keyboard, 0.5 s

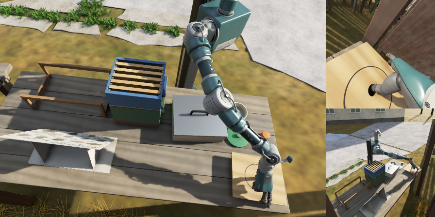R 518 1005 154, 0 100 5, 5 5 -100, 96, tips 23 22 127, 27 144 96, 2 126 121, -10 40 66, -22 39 59. Base. Camera 1052, 4 87 49, 100 -5 0

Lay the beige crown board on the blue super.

> r54 s1 x13
